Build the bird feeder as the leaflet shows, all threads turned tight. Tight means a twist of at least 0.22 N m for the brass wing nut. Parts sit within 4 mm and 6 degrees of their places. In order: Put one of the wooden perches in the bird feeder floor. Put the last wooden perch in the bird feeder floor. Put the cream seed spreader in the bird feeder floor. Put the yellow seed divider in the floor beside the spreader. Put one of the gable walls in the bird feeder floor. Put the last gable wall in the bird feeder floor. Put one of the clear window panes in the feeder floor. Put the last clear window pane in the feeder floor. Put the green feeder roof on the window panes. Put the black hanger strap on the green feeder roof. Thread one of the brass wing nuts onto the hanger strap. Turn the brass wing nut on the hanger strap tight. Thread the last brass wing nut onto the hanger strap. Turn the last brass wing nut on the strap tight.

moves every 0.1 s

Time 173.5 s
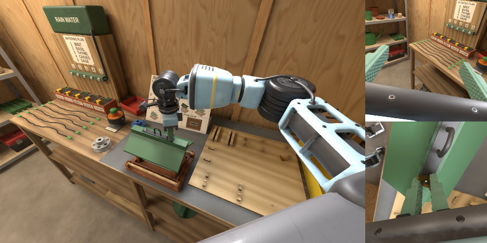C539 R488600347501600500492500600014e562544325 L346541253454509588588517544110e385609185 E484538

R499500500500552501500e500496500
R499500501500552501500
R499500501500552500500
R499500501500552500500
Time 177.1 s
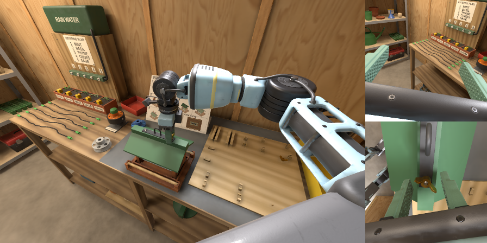C539 R488600347501600499505501600044e562544325 L346541253454509588588517544110e385609185 E484538

R500500500500447500500
R500500500500448500500
R500500500500452500500
R500500500500469500500
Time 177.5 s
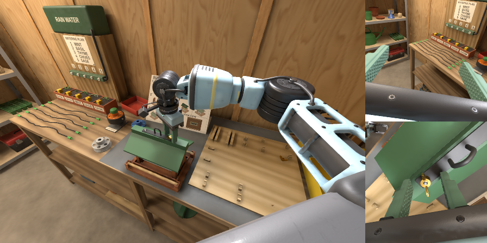C539 R488600347501600499434501575044e562545325 L346541253454509588588517544110e385609185 E484538

hold
hold
R500500500500500500460
R500500500500500500460
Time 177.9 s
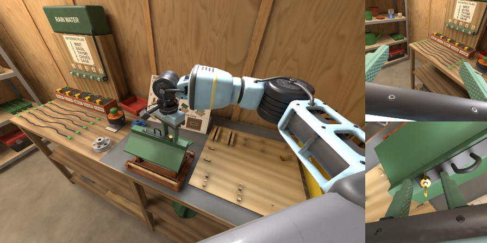C539 R488600347501600499427501568044e562545325 L346541253454509588588517544110e385609185 E484538

R500500500500500500460
R500500500500500500473
hold
hold
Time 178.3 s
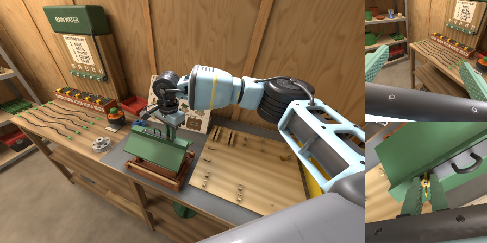C539 R488600347501600499426501568014e562545325 L346541253454509588588517544110e385609185 E484538

hold
hold
R500500500500522500500
R500500500500544500500e501495500
